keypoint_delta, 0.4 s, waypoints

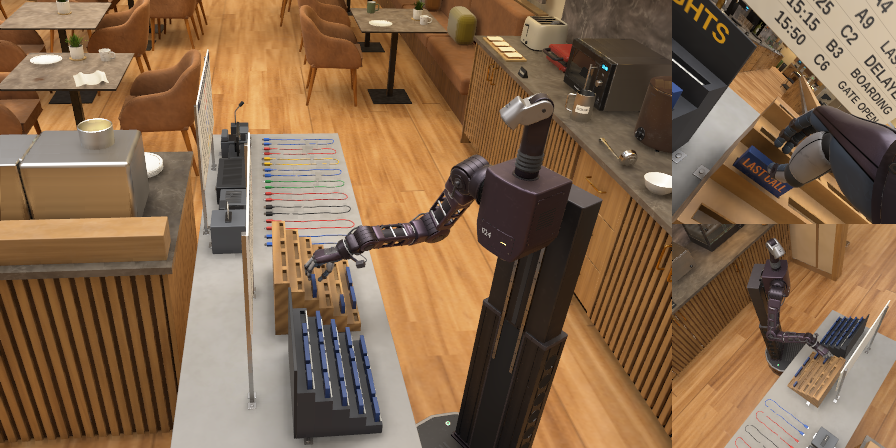R -18 1186 1533, -34 94 -4, -93 -34 -11, 20, tips 12 23 104, 20 55 105, 5 56 106, -8 34 56, -18 33 50. Base. Camera 1379, 2 54 84, 100 -4 0

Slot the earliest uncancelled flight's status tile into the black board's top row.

R499527505496498501505501502t500500500i500500500m500501500r500500500l500500500
